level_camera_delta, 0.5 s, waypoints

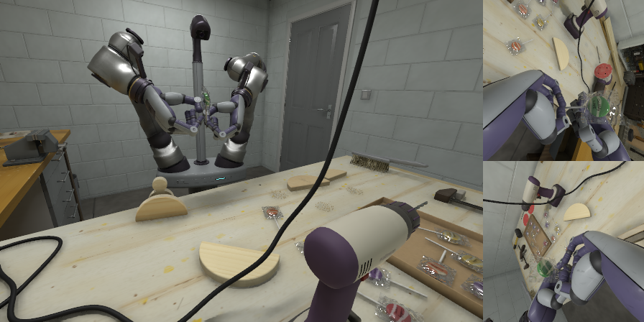R -86 67 550, 92 11 37, 16 77 -62, 0, tips 17 36 113, 24 66 114, 6 36 99, -11 31 88. L -99 96 556, -88 18 -44, -40 -78 49, 0, tips 16 -43 113, 23 -55 114, 6 -34 90, -11 -29 81. Camera 327, 1 32 95, 100 -2 0

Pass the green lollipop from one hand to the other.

R511506506500500500501t500500500i500500500m500500500r500500500 L500500500t501497498i500501499m500500500r500500500
